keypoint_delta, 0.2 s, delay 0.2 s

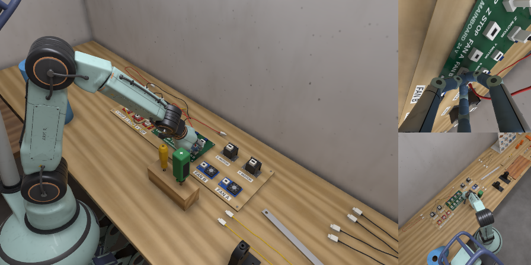R 9 771 724, 33 88 33, 59 -47 65, 2, tips 0 -3 144, 11 4 144, -12 4 144. Base. Camera 1679, 3 69 73, 100 -4 0

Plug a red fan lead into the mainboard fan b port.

R499507499501500501506495506t500505497i474492482m523493486
